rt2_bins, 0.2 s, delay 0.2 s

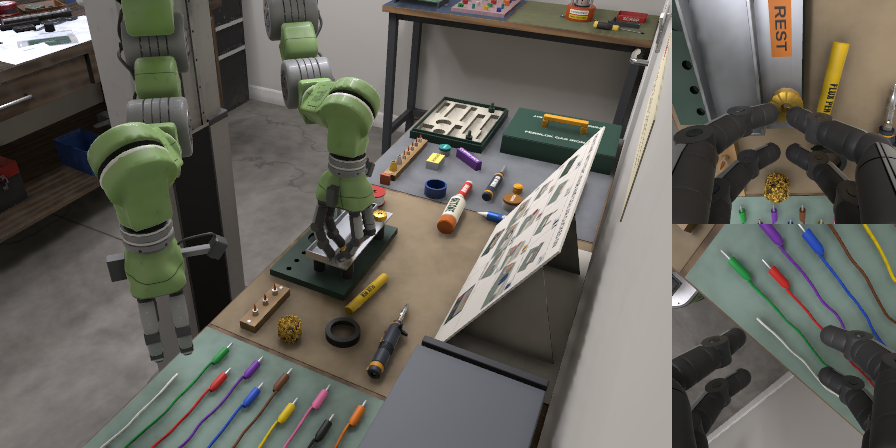R 319 -480 993, 0 0 -100, 75 -66 0, 56, tips 18 -36 147, 18 36 147, -18 36 147, -18 -36 146. L 402 -149 952, -1 -7 -100, 100 -4 -1, 5, tips 17 9 144, 18 -12 145, -18 -10 147, -18 10 147. Base. Camera 792 -871 1551, -40 73 -56, 87 49 1

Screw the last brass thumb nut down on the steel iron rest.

0 128 128 128 128 128 128 143 128 128 128 128 128 128 128 128 128 128 128 128 124 132 128 128 127 37 254 131 128 129 128 130 129 128 128 128 128 128 128 128 128 128
